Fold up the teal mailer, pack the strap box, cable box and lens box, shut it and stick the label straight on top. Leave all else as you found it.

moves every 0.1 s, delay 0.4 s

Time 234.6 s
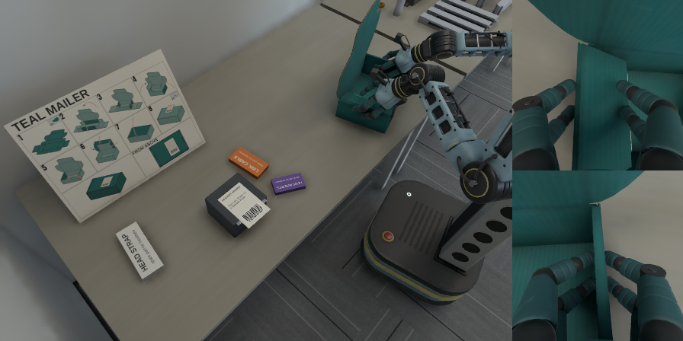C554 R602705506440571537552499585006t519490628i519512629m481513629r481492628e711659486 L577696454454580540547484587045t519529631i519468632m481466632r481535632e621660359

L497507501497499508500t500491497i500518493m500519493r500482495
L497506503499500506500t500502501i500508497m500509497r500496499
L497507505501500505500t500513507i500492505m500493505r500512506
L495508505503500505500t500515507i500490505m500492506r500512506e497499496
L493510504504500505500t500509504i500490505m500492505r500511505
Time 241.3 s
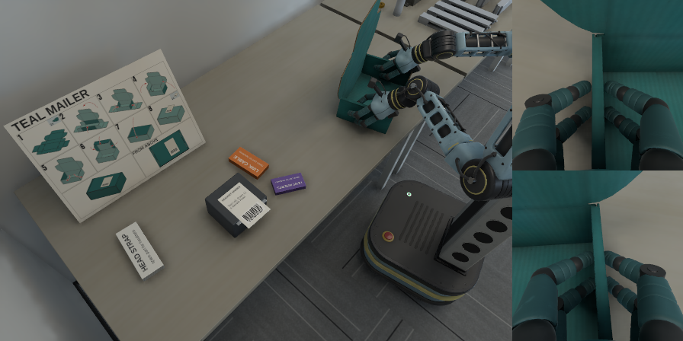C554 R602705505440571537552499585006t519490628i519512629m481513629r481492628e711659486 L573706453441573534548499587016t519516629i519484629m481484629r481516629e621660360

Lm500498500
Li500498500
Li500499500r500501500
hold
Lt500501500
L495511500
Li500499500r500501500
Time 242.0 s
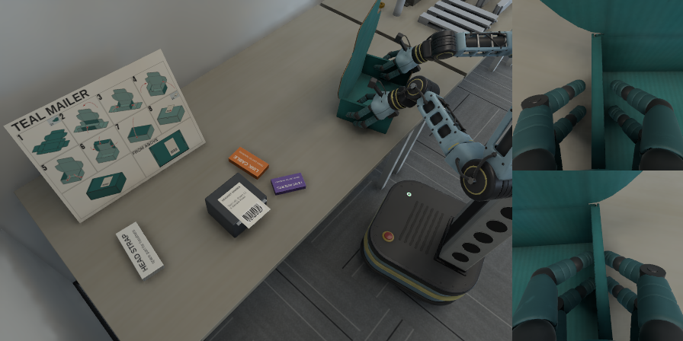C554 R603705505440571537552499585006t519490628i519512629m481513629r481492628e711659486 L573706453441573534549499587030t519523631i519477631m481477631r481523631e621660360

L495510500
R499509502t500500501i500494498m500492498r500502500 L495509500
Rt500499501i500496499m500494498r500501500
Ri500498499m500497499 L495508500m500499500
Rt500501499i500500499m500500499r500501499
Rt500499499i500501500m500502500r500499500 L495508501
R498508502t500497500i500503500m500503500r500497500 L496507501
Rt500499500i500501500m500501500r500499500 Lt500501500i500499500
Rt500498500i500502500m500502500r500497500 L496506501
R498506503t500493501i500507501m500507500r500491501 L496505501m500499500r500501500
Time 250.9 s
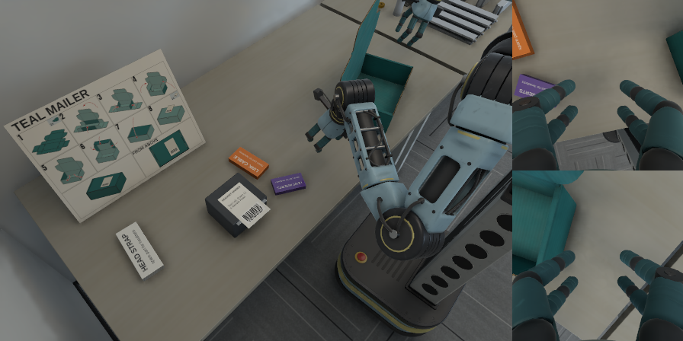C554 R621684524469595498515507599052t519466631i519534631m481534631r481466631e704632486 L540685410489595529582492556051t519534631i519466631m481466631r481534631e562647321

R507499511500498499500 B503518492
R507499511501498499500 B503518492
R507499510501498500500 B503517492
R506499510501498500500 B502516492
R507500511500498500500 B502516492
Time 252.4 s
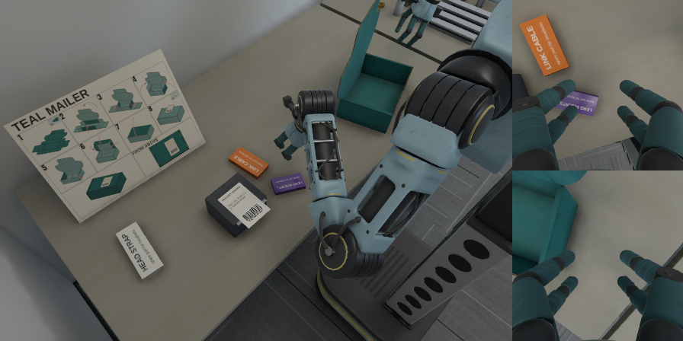C554 R621685524469595497515508599052t519466631i519534631m481534631r481466631e689630468 L520685403492595530587492548051t519534631i519466631m481466631r481534631e534647312

R505499508 B503513494
R505499507 B502512494
R504499507501499499500 B502512494
R505499506 B502511495
R505499506500498500500 B502511495
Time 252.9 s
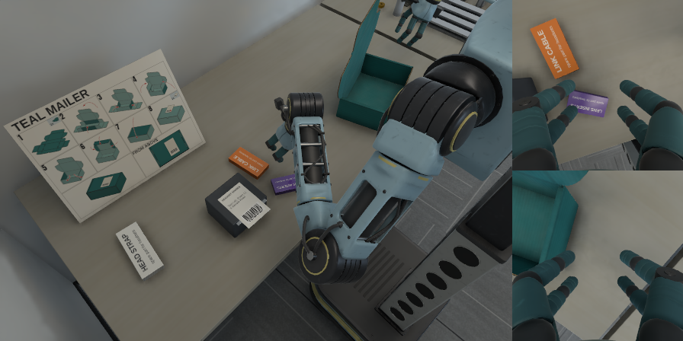C554 R621684523469595497514508599052t519466631i519534631m481534631r481466631e683630464 L515684401492595530588492546051t519534631i519466631m481466631r481534631e527647310

R504500506 B501510495
R504500506 B501509495
R503499505501499500500 B502509496
R504499505 B502509496
R502499504 B501508496
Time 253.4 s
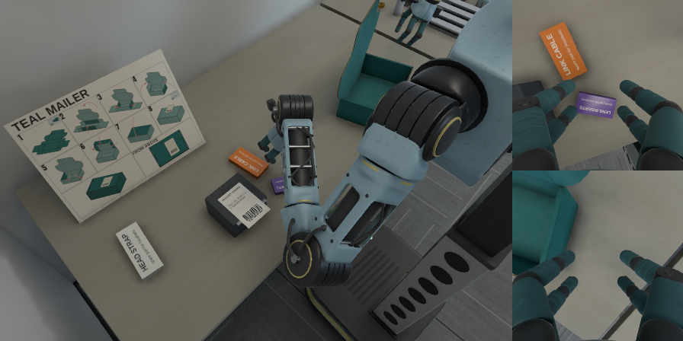C554 R621685523469595497514508599052t519466631i519534631m481534631r481466631e679629460 L510685400493595530589492544051t519534631i519466631m481466631r481534631e520647309

R502499504500499500500 B501506497
R503499503 B501506497
R503500503500499500500 B501506497
R502500502 B501505498
R501499502 B501504498
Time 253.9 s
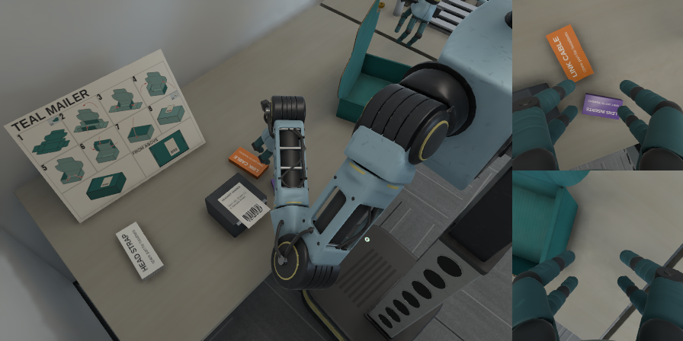C554 R620684523469595497515507599052t519466631i519534631m481534631r481466631e675629458 L507685399494595531590492543051t519534631i519466631m481466631r481534631e516647308

B500503498
R502499501 B500503499
R502499500
B500501499
R500499500500499500500
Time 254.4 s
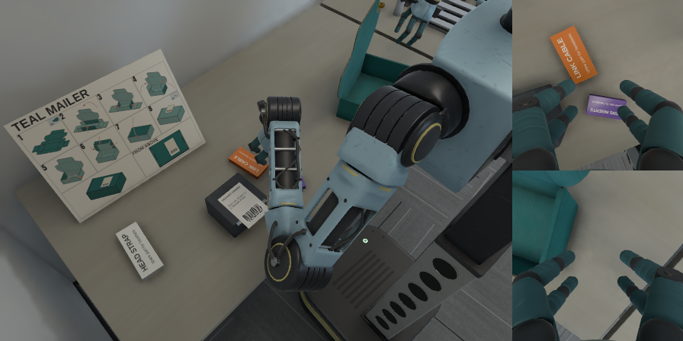C554 R620685523469595497515508599052t519466631i519534631m481534631r481466631e673629457 L505685399494595531590492542051t519534631i519466631m481466631r481534631e513647307

hold
hold
hold
L482500487498499499500t500502500i500498500m500498500r500502500
L463499474496497499500t500504500i500496500m500496500r500504500
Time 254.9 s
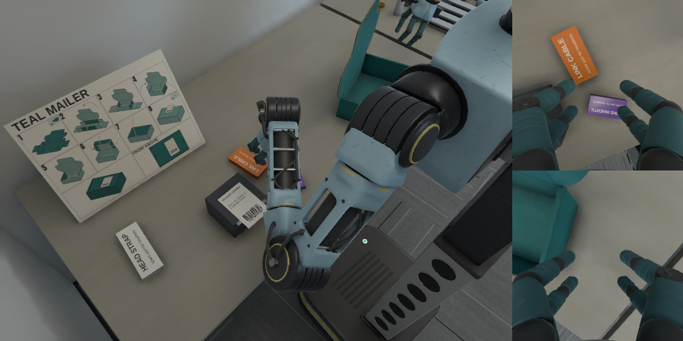C554 R621684523469595497514508599052t519466631i519534631m481534631r481466631e672629457 L505685399494595531590492542051t519534631i519466631m481466631r481534631e512647307

L450499465495496499500
L446499462495496498500t500504500i500496500m500496500r500504500
L446500462495496498500
L446499463494496499500t500504500i500496500m500496500r500504500
L446499463494496499500
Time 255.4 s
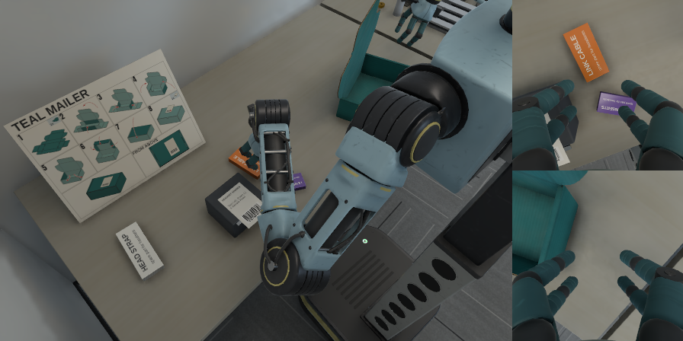C554 R621685523469595497514508599052t519466631i519534631m481534631r481466631e672629457 L495684392494596527589493545057t519537631i519463631m481463631r481537631e511643303

L446499463494496499500t500504500i500496500m500496500r500504500
L446499463494496499500
L446499463494497499500t500503500i500496500m500496500r500504500e485485499
L446499462494496499500e483484501
L446499462494496499500t500503500i500496500m500496500r500504500
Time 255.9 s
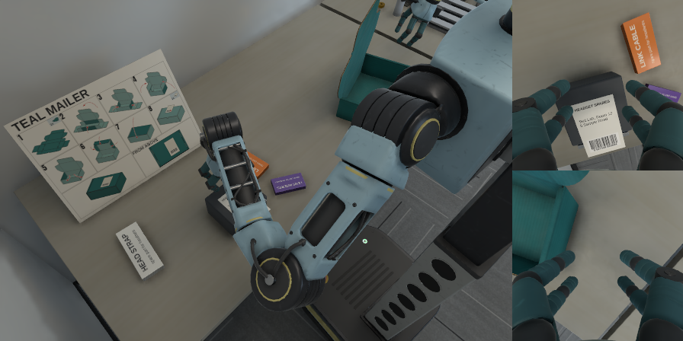C554 R621684523469595497514508599052t519466631i519534631m481534631r481466631e672629457 L472684376496598519586494550067t519542631i519459631m481459631r481541631e507636297

L446499463494496499500
L446499463494496499500t500504500i500496500m500496500r500504500
L446499463494496499500
L446499463494496500500t500504500i500496500m500496500r500503500
L447499463493496500500
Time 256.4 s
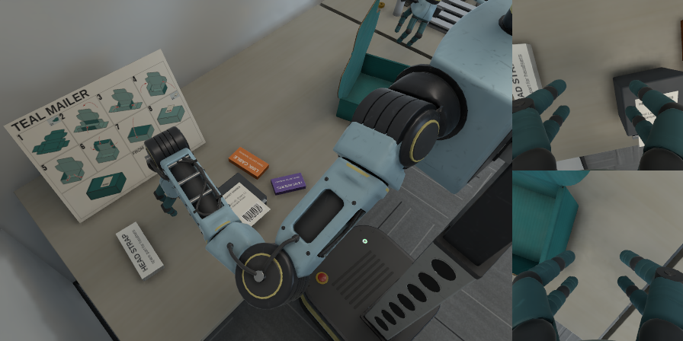C554 R620684523469595497514508599052t519466631i519534631m481534631r481466631e672629457 L448684360498599511583495555075t519546631i519454631m481454631r481546631e500630298

L450499465494497500500r500502500
L465499475495498500500
L482499486
L495499495
hold
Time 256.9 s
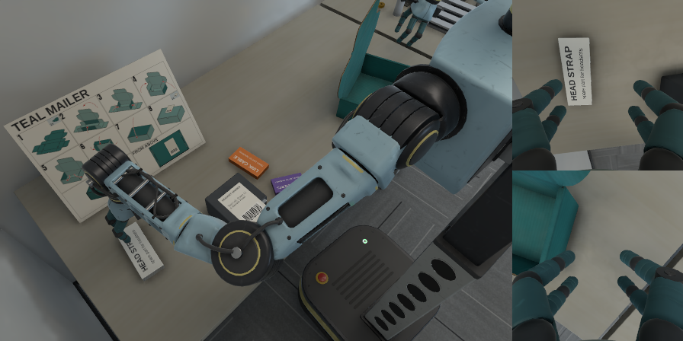C554 R620684523469595497514507599052t519466631i519534631m481534631r481466631e672629457 L425684345501600503580498560084t519550631i519450631m481450631r481549631e491625306

hold
hold
hold
hold
L501499500
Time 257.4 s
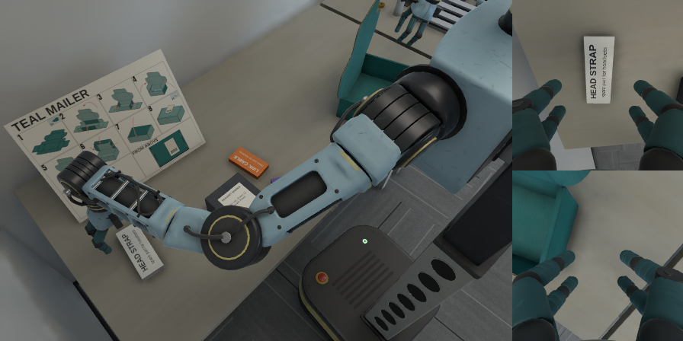C554 R620684523469595497514507599052t519466631i519534631m481534631r481466631e673629457 L420684341500600500579500561084t519550631i519450631m481450631r481550631e489624309

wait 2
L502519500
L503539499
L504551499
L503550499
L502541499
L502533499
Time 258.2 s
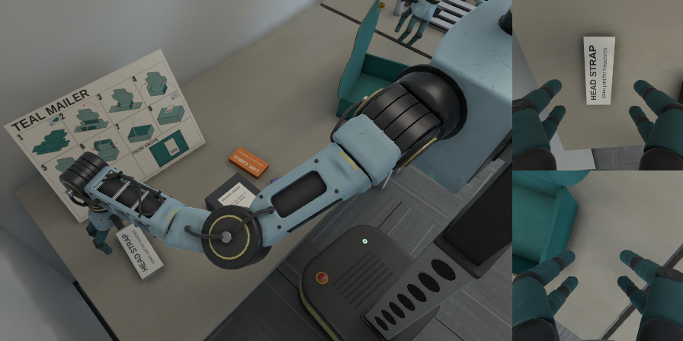C554 R621684523469595497514508599052t519466631i519534631m481534631r481466631e673629457 L420690342500600500580500561084t519550631i519450631m481450631r481550631e489626310

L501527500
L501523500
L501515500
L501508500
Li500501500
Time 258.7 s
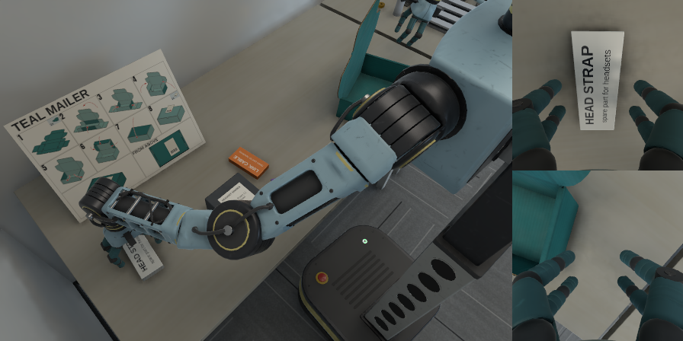C554 R620684523469595497514507599052t519466631i519534631m481534631r481466631e673629457 L421707341501600500580499561084t519550631i519450631m481450631r481550631e490632317

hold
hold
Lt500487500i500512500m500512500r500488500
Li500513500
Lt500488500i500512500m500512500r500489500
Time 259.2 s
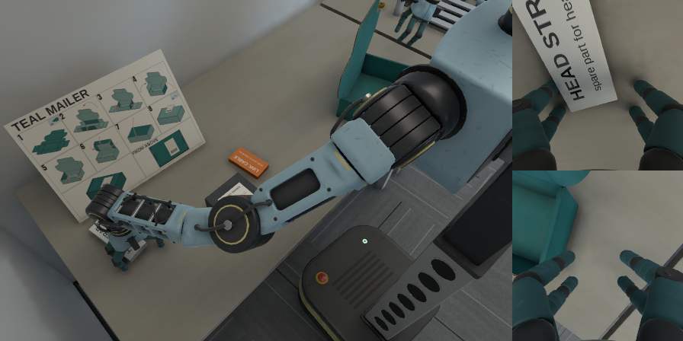C554 R620684523469595497514508599052t519466631i519534631m481534631r481466631e673629457 L421712341500600500580500561085t519550631i519449631m481450631r481550631e490633319

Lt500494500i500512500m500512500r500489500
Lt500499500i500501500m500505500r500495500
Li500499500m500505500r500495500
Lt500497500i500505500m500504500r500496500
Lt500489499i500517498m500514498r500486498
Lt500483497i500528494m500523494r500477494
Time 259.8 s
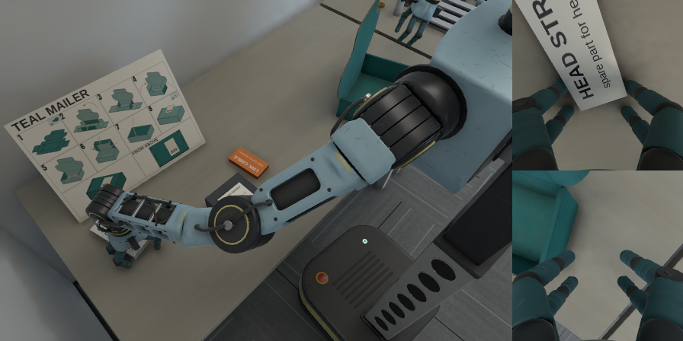C554 R620684523469595497514508599052t519466631i519534631m481534631r481466631e673629457 L421712341500600500580500561060t519538631i519461631m481464631r481536631e490633319

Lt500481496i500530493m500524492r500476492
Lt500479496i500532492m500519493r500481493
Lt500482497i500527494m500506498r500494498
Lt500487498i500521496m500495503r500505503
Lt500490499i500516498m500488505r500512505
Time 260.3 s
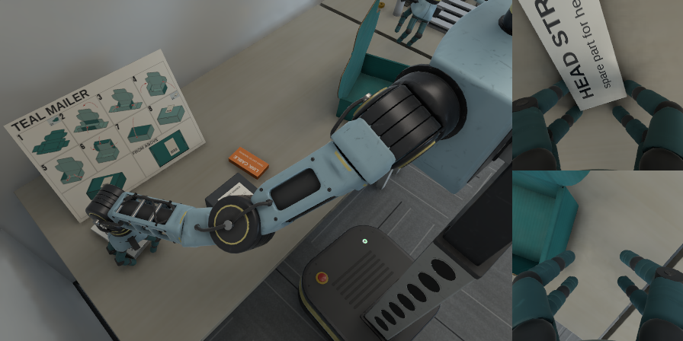C554 R620684523469595497514508599052t519466631i519534631m481534631r481466631e673629457 L421712341500600500579500561057t519536631i519463631m481481628r481519628e490633319

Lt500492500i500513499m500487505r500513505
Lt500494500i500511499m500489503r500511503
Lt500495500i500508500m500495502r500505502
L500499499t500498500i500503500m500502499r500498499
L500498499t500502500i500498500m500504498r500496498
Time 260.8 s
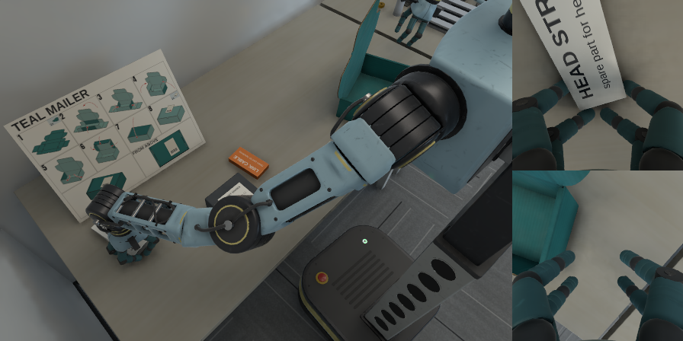C554 R620684523469595497514508599052t519466631i519534631m481534631r481466631e673629457 L421712341500600500580500561057t519535631i519462631m481485628r481515628e490633319

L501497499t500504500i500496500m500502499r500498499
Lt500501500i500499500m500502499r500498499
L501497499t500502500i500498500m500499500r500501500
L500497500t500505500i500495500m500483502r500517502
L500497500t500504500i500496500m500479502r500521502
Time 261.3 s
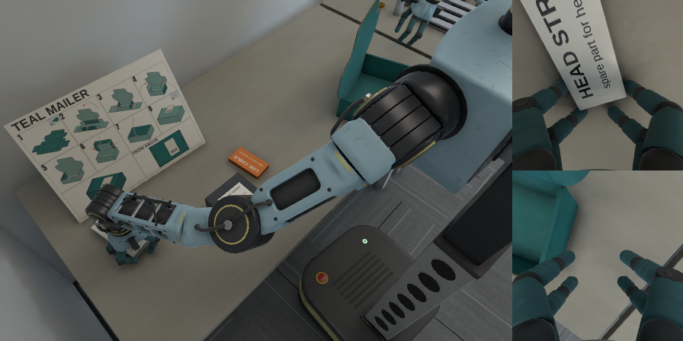C554 R620684523469595497514508599052t519466631i519534631m481534631r481466631e673629457 L421711341500600500580500561061t519537631i519460631m481481629r481519629e490633319

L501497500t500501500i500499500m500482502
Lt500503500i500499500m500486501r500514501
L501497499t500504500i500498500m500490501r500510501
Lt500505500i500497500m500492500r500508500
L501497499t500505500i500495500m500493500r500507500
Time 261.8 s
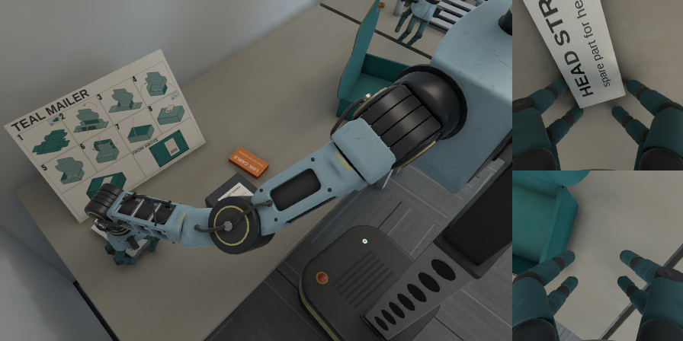C554 R620684523469595497514508599052t519466631i519534631m481534631r481466631e673629457 L421710341500600500580500561071t519542631i519456631m481466630r481534631e490633319

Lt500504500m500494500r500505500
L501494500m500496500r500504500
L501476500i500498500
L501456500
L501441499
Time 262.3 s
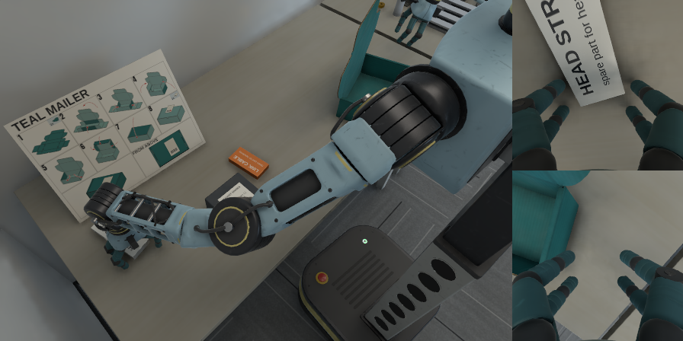C554 R620684523469595497514508599052t519466631i519534631m481534631r481466631e673629457 L421709341500600500580500561079t519548631i519453631m481453631r481547631e490633318

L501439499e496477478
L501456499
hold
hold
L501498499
